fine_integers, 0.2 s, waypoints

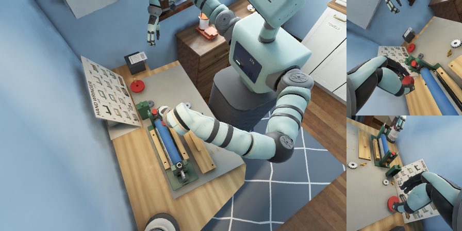R 452 -307 315, 0 0 -100, 77 64 0, 35, tips 13 15 104, 18 63 106, 3 63 105. L 584 118 287, 14 1 -99, -16 99 -1, 21, tips 13 -23 104, 18 -55 105, 4 -57 105. Base. Camera 642 394 875, -14 -43 -89, -91 42 -6
45175,-30724,31497,13272,28458,-43,3511,1288,1545,10450,1814,6339,10563,340,6293,10533,58354,11831,28745,-2497,29946,-36,2096,1334,-2251,10422,1815,-5518,10519,365,-5696,10531,0,0,0

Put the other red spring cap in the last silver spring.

45147,-30699,31447,13272,28466,-51,3522,1301,1553,10452,1810,6368,10560,342,6298,10529,59090,17154,28310,-1579,30018,-74,654,1501,-4209,9759,1727,-4401,10182,408,-4895,10251,-3,-16,-3
